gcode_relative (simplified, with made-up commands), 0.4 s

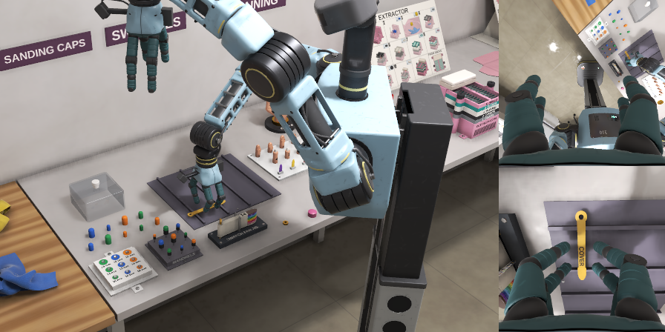R 400 -250 32, 0 0 -100, 65 -76 0, 31, tips 18 -24 131, 19 24 131, -19 24 131, -19 -25 131. L 454 141 624, 0 0 -100, 0 -100 0, 112, tips 19 66 131, 19 -66 131, -19 -66 131, -19 66 131. Base. Camera 187 1280 1168, 5 -84 -55, -100 -8 3

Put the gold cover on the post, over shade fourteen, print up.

T1 G91 G1 X0.5 Y-0.5 Z-5.7 A0.0 B0.0 C0.0 S24.1
T1 M100 (thumb) 0.0 4.0 0.0
T1 M100 (index) 0.0 -4.1 0.1
T1 M100 (middle) 0.0 -5.6 -0.4
T1 M100 (ring) 0.0 4.9 -0.1
